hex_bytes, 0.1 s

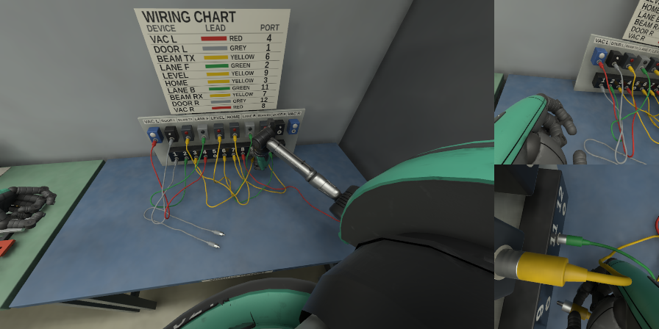R 26 530 547, -58 67 46, 73 68 -5, 2, tips 18 33 107, 18 55 110, 7 46 63, -10 44 56, -22 42 50. L -477 372 202, 75 65 15, 24 -5 -97, 11, tips 18 -28 106, 17 -65 108, 6 -43 74, -10 -40 66, -21 -39 60. Base. Head -28 45. Camera 596, 1 72 70, 100 -1 0

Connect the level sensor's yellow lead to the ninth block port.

8197F781882A7F478AFFF800800800800800800800800800800800800800800800800800800800800800E05800800800800800800800800800800800800800800800800800800800800
